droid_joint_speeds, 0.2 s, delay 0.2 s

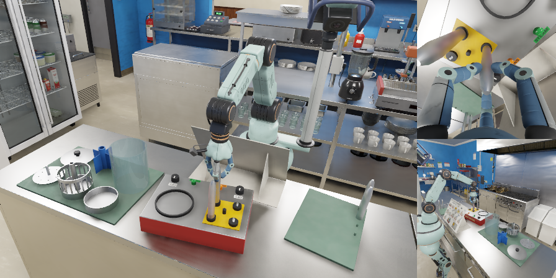R joints 4 23 88 0 65 164, 523 -32 221, 0 0 -100, -98 -21 0, 17, tips 0 -17 146, 15 9 146, -14 9 146. Torso joints 318. Base. Camera 1302 254 852, -80 -33 -50, -40 91 3

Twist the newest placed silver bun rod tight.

[0.00, 0.00, 0.00, 0.00, 0.00, 0.00, 0.85, 0.000, -0.042, 0.011, 0.047, 0.021, 0.016, -0.047, 0.026, 0.016, 0.000, 0.000, 0.000, 0.00]
